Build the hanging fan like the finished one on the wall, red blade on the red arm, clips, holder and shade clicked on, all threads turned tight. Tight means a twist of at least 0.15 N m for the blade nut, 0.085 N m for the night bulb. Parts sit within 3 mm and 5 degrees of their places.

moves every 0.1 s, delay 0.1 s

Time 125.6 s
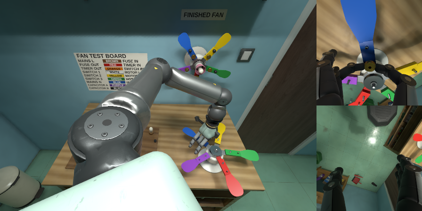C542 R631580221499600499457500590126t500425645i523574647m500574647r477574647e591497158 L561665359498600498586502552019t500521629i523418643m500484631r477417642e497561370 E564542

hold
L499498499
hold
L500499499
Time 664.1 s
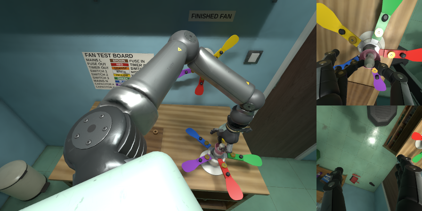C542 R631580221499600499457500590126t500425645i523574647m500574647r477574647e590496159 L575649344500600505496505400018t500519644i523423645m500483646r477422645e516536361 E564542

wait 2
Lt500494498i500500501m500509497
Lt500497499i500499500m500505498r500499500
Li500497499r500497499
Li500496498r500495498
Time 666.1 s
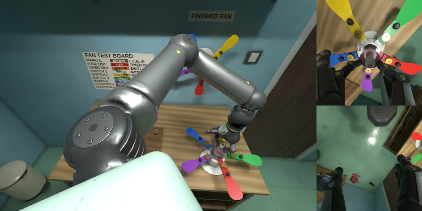C542 R631580221499600499457500590126t500425645i523574647m500574647r477574647e590496159 L575649344498600504550504413033t500526645i523406636m500475646r477407637e515539362 E564542

L499499500500444500500i500494495r500493494e502508500
L499499500500443500500i500496497r500495496
L499499499500444500500
L499499499499444500500r500499499
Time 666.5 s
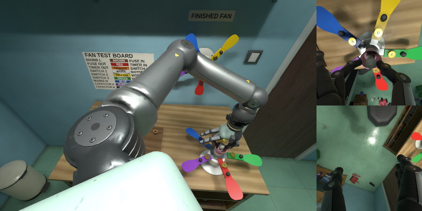C542 R631579221499600499457500590126t500425645i523574647m500574647r477574647e590496159 L575649344495600501598505481034t500527645i523398630m500475646r477398630e515543363 E564542

L499499500500444499500
L499499500500443499500e496507502
L499499499500444500500r500497497e499498501
L499499499499444500500r500497497
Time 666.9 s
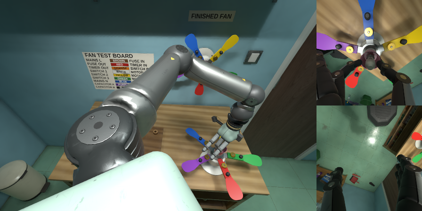C542 R631580221499600499457500590126t500425645i523574647m500574647r477574647e590496158 L575649344497600497579504561034t500527645i523398629m500475646r477400632e513548364 E564542

L500499499499443500500r500497497e495507503
L499499500500443500500
L499499500500444500500
L499499499500443499500r500497498e495508503
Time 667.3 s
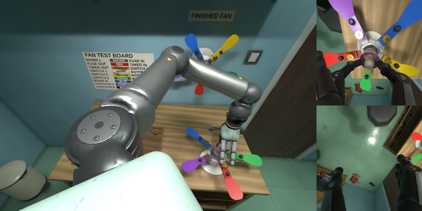C542 R631579221499600499457500590126t500425645i523574647m500574647r477574647e590496159 L575649344499600495507505600034t500527645i523398629m500475646r477401632e510549366 E564542

Re501499503 L499499500500443499500e497499501
L499499500499444500500r500496496
L499499499499443500500r500498498e499504501
L499499499500442500500
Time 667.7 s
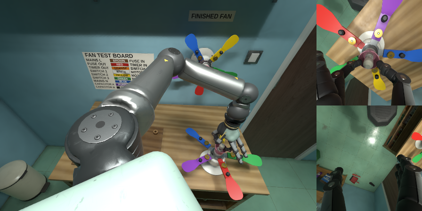C542 R631580221499600499457500590126t500425645i523574647m500574647r477574647e590495159 L575649344503600496429505570034t500527645i523398629m500475646r477398630e507551367 E564542

L499499500500444500500
L499499500500443500500e503502499
Re502501503 L499499500500443499500e505495498
L500498499500443499500
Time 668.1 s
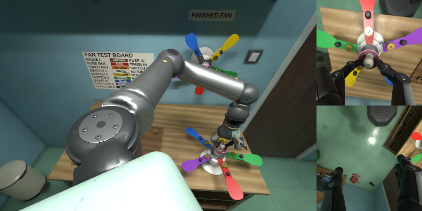C542 R631578221499600499457500590126t500425645i523574647m500574647r477574647e589495159 L575648344504600500400504493034t500527645i523398629m500475646r477397629e507552367 E564542

L500498499500446499500
L498501499500466500500
hold
hold
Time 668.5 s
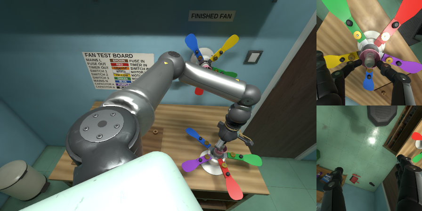C542 R631579221499600499457500590126t500425645i523574647m500574647r477574647e590496159 L575649344503600503423505437034t500527645i523398629m500475646r477397629e508554366 E564542

L499499499500500500500
hold
hold
hold
L499499500
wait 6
L499499499500501500500t500497500m500503500
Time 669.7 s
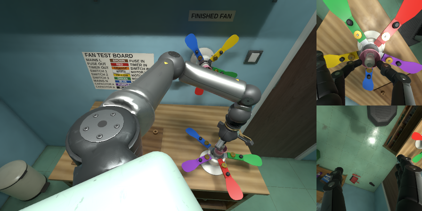C542 R631579221499600499457500590126t500425645i523574647m500574647r477574647e590496159 L575649345503600503423505436034t500527645i523398629m500475646r477397629e508554366 E564542

Lt500494500m500506500
Lt500490500m500509500
Lt500495500m500504500
Lt500497499i500501501m500505498r500502501
